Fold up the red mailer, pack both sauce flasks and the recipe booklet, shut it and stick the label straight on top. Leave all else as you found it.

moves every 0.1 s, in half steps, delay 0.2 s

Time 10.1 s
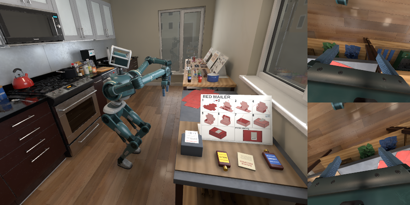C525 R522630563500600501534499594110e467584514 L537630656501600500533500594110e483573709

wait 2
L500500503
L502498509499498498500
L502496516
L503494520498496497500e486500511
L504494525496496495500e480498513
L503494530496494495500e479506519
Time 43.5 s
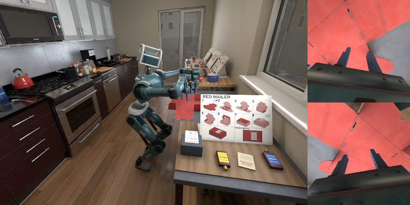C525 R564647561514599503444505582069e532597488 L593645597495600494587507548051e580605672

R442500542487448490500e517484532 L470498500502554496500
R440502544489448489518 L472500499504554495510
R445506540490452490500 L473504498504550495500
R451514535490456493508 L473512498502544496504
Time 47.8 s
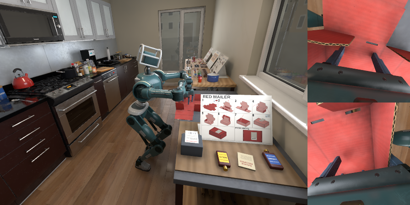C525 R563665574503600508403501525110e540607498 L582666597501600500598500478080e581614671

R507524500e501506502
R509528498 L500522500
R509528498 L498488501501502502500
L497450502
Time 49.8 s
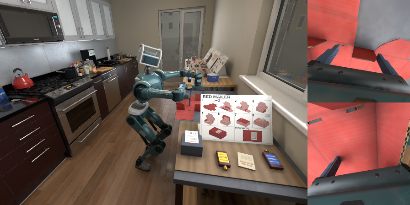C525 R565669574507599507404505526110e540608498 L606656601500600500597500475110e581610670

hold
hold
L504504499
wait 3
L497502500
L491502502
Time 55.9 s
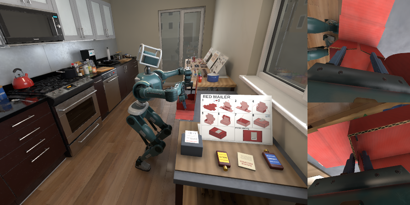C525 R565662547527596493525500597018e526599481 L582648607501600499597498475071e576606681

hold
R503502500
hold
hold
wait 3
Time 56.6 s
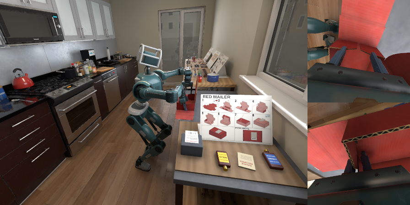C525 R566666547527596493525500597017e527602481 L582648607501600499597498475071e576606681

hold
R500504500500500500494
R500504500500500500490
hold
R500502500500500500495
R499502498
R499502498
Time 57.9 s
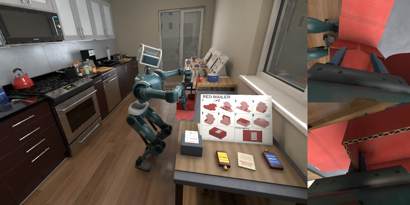C525 R566666546527596492526501597002e527602481 L582648607501600499597499475071e576606681

R475508504 L478508504
R476506506 L478506507500500500497
R484506505 L486488511500496500500
L492472516498488504490
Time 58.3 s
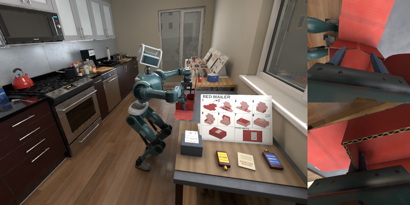C525 R563666547527596492526501597002e527602481 L579648607501600499597498475072e576606681

L494476535493468508500
L492494555488448514487
L488508567485438517500
L490510569485436517487
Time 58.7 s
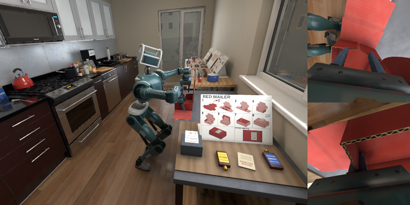C525 R561666547527596493525500597002e527602480 L577644611499600496599501487058e573605686

L491508567487436515500
L490508566486436518487
L488510567486436518500
L490510569486436518487
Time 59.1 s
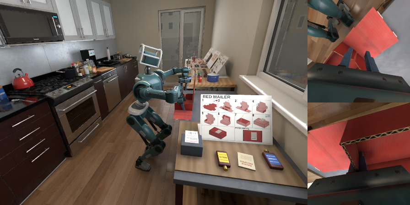C525 R561666547527596493525500597002e526602480 L574646625492598482594514532037e556608704

L493508566487436515500
L493508566487438515491
L494512565487442515500e397504527
L496516561488446514494e408506518
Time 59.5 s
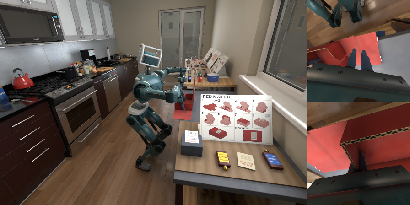C525 R561666547527596493525500597002e526602480 L572648639491594467566530568015e534610716

L497528552488456514500e421506513
L498542547489466511500
L501560534490482507500
L503568523492494503500
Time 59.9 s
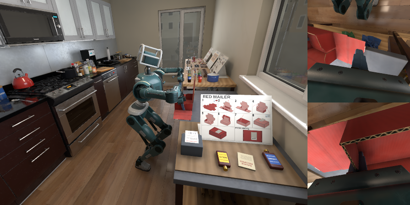C525 R561666547527596493525500597002e526602480 L571651652496589455531544584000e513611720

L503546513
L501516504500500500500
hold
hold
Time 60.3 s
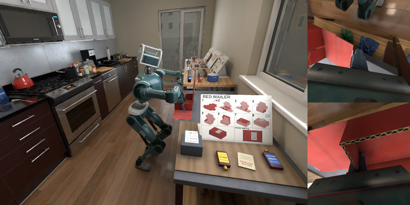C525 R561666547527596492525500597002e526602480 L572663658497586449522550583000e508610721

hold
L500500500
L500498500
L497498500
hold
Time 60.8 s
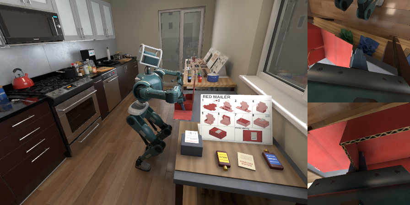C525 R561666547527596493525500597002e526602480 L572663658497586449522550584000e508610721

hold
hold
L498514491500496500500
L495530481500492500500
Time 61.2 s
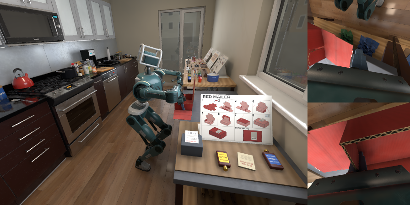C525 R561666547527596493525500597002e526602480 L571663657497586449522550584000e507610721

L493542478
L494544479
L496524478
L496496475
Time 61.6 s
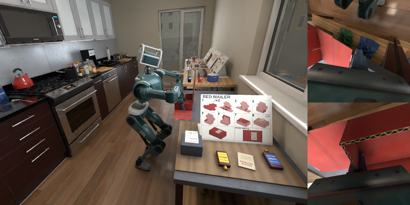C525 R561666547527596493525500597002e527602480 L570670654499586449519550584000e508609721

L497472480e501510502
L497456487497500502510
L498444484489502506508
L497438480485504509521
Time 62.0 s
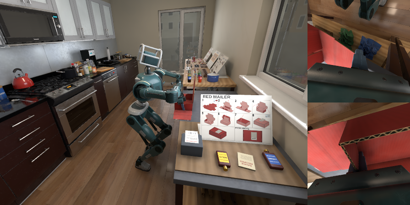C525 R561666547527596492525501597002e526602480 L570668650499586449519550585000e510610721

L499438473480504510500
L500444470480506510529
L501458472483506511500
L504470472485506509526
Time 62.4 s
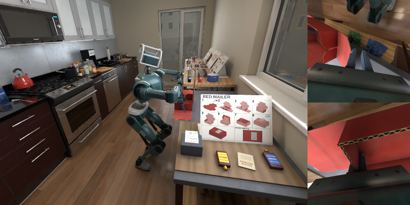C525 R561666547527596492525501597002e526602480 L569655646493580440518560578020e511611721

L510474467486504505500
R498506501501500502500 L516476462488504501523
L520482457490500500500
R498508501 L519488453490498497519
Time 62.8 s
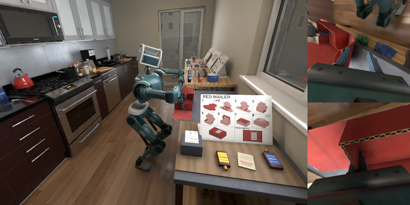C525 R561666547527596493526500597003e526602480 L570648640486573433517569571054e517611720

L517494444490494497500
L517498437491492495500
L515500428492492493500
L512500427497492492495
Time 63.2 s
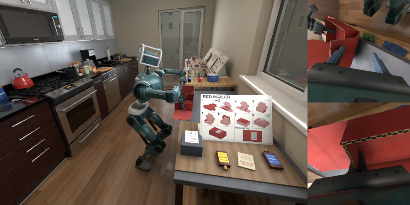C525 R561666547527596492527501596003e527602481 L574646629488568427517573566078e524611719

L508498425503490490500
L505500431509490488487
L502504440516490485500
L501508452525490480495
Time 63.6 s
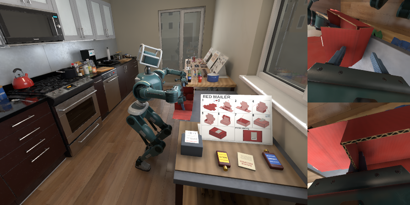C525 R561666547527596492527501596003e527602481 L576645614497568427518573566069e534611716

L503510465530490480500
Re499504498 L503512475531490478497e568484458
L505514484533492480500
L505512491533494480497
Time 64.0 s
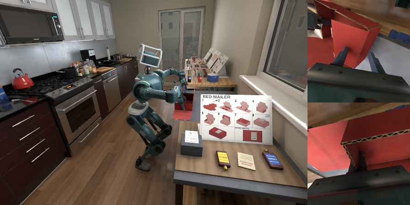C525 R561666547527596491527501596003e527602481 L576647605511580441522556580056e548610710

L507514492534494482500
L508514494534496482500
L508516497534496482500
L509518498534498482497
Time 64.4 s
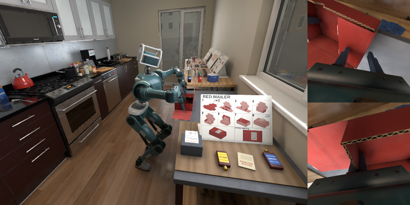C525 R561666547527596491527501596003e527602481 L577649602525589462525532591053e562606699

L512526499531498481500
L514536499526498485493
L514544502518500491500
L515542506509500495488
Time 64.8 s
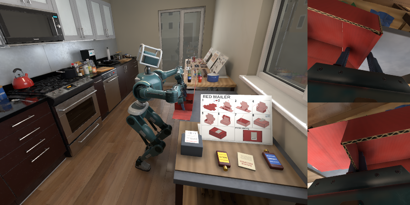C525 R561666547527596491527501596003e527602481 L579654602538591483526507596046e573603686

L512526509
L509510511501500502484e493498510
L506500511
L504496512502500499490
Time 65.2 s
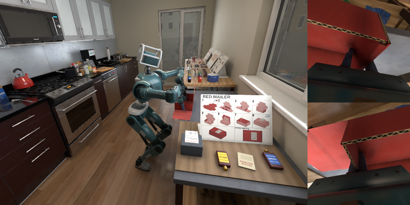C525 R561666547527596491527501596003e527602481 L582660603541590489526500597029e576606681

L504498515503498500490
L504498512504498499490
L505498509504498499491
L504498505504498499492
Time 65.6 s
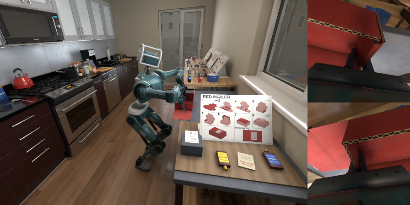C525 R561666547527596492527500596003e527602481 L582659605540591487526502596017e574605685

L504498505504498499493
L503498500503498500494
L503500500503498500495
L503500500501498502495
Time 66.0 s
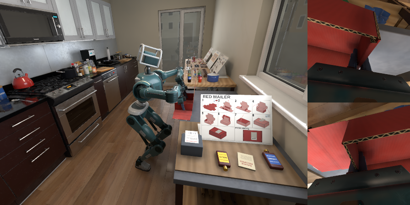C525 R561666547527596492527500596003e527602481 L582659605541590488527501596010e573605685

hold
hold
R497506500501498502511 L503508500500496500507
R497504500501498502522 L502516499
R498500501 L502522499
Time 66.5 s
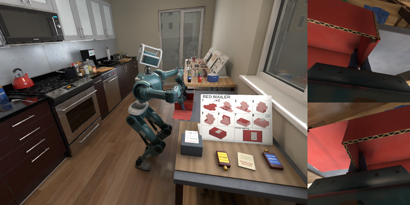C525 R561666547527596492527500596003e527602481 L582659606541590489527500596009e574604685

R500496500 L498526501501500502500
L498532501
L498530501
L500532500
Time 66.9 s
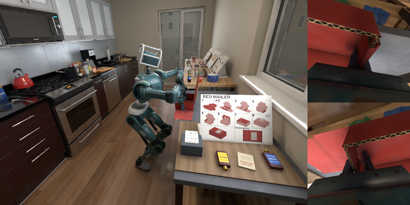C525 R561666547527596493526500597025e526602480 L582662605541590489526500597010e574606684

L500532500
L500528500500500500500
hold
hold
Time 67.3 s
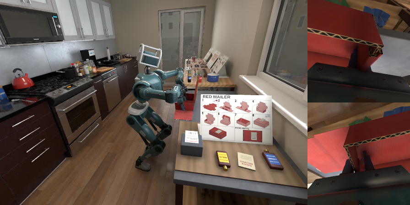C525 R561666547527596493526500597025e526602480 L582664605540591489526500597010e574607684

hold
hold
hold
hold
